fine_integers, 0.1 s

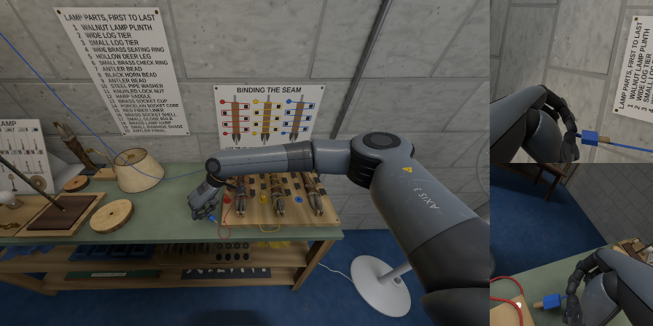R 460 139 773, 4 3 -100, -51 86 0, 0, tips 17 38 108, 24 51 109, 6 44 69, -13 41 61. L 582 544 1400, 70 52 -49, -71 39 -59, 0, tips 17 -39 108, 24 -49 109, 6 -44 69, -13 -41 61. Base. Head 0 40. Camera 135 0 1278, 77 0 -64, 0 -100 0
46004,13874,77273,-8158,29842,279,0,1725,3796,10791,2424,5067,10930,560,4396,6906,-1330,4114,6130,58213,54404,139953,-13314,16100,-666,0,1673,-3875,10769,2414,-4944,10877,560,-4383,6907,-1325,-4057,6142,0,0,0,-15,6968

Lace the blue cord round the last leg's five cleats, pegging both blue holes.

45994,13876,77262,-8159,29844,277,0,1739,3976,10684,2427,4850,10783,560,4394,6923,-1317,4117,6149,58189,54415,139960,-13314,16098,-669,0,1730,-4085,10678,2418,-4705,10725,560,-4384,6928,-1317,-4059,6197,-15,1,5,-24,6969
